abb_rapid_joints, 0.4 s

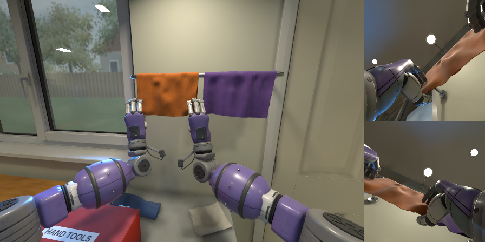R joints 100 7 -78 56 -98 -66 141, 687 52 1329, 84 24 49, -50 0 87, 39, tips 14 20 124, 21 74 125, 4 74 125, -13 75 122. L joints 97 36 -75 72 -82 -78 134, 689 250 1330, 84 24 48, 50 0 -87, 39, tips 15 -20 124, 21 -74 126, 4 -74 125, -12 -75 122. Torso joints 451. Base. Head 8 12. Camera 170 13 1391, 97 14 -21, 14 -99 0
T_ROB_R: MoveAbsJ [100.1,7.2,-77.8,56.3,-97.9,-66.0,141.1], vmax, fine, tool0;
T_ROB_R: g_MoveTo 39.3;
T_ROB_R: Set_thumb [14.4,19.8,124.5];
T_ROB_R: Set_index [21.2,73.9,125.4];
T_ROB_R: Set_middle [4.1,74.4,125.3];
T_ROB_R: Set_ring [-12.7,74.8,121.8];
T_ROB_L: MoveAbsJ [97.4,36.2,-75.2,71.6,-82.1,-77.7,133.5], vmax, fine, tool0;
T_ROB_L: g_MoveTo 39.2;
T_ROB_L: Set_thumb [14.7,-19.5,124.4];
T_ROB_L: Set_index [21.1,-73.9,125.7];
T_ROB_L: Set_middle [3.6,-73.7,125.3];
T_ROB_L: Set_ring [-12.4,-74.8,121.7];
Set_torso [451.0];
Set_base [0.0,0.0,0.0];
Set_head [8.1,11.9];

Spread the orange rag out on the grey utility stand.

T_ROB_R: MoveAbsJ [99.7,7.9,-77.6,58.3,-97.8,-66.0,139.8], vmax, fine, tool0;
T_ROB_R: g_MoveTo 39.0;
T_ROB_R: Set_thumb [14.6,19.6,124.5];
T_ROB_R: Set_ring [-12.6,74.9,121.8];
T_ROB_L: MoveAbsJ [96.8,37.0,-75.1,73.2,-82.1,-78.1,132.8], vmax, fine, tool0;
T_ROB_L: Set_thumb [14.8,-19.3,124.4];
T_ROB_L: Set_ring [-12.4,-74.9,121.7];
Set_head [8.0,12.0];
